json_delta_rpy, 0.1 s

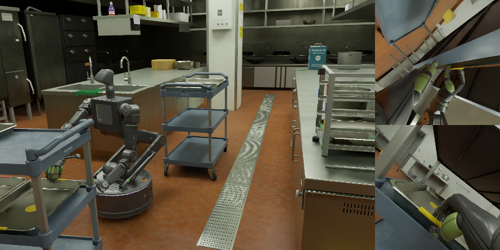R 674 202 551, 50 36 -79, 63 48 61, 17, tips 15 25 124, 21 57 125, 4 56 125, -12 56 122, -28 57 109. L 544 181 539, 37 -19 91, -81 41 42, 29, tips 55 -104 74, 26 -144 97, 4 -153 102, -18 -145 97, -40 -124 84. Base. Camera 1640 1769 1314, -80 -54 -26, -55 83 -2

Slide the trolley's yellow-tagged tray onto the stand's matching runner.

{"right": {"grip": 0.13, "index": {"index_x": 0.0, "index_y": -1.5, "index_z": 0.1}, "middle": {"middle_x": 0.0, "middle_y": -1.0, "middle_z": 0.1}, "ring": {"ring_x": 0.0, "ring_y": -1.5, "ring_z": 0.1}, "little": {"little_x": 0.4, "little_y": -1.2, "little_z": 0.0}}, "left": {"position": {"x": 0.9, "y": 0.4, "z": -0.1}, "grip": 0.31}}
